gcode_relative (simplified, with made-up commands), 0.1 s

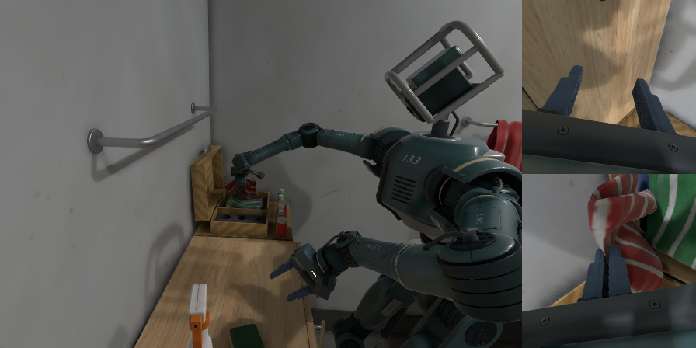R 569 -523 151, 3 -82 -57, 4 57 -82, 3. L 432 152 100, 66 -30 -69, 63 -29 72, 58. Base. Camera 513 781 585, -2 -95 -30, -100 1 3

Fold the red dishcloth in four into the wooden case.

T1 G91 G1 X-1.6 Y3.1 Z-2.8 A-0.7 B0.2 C0.0 S0.0
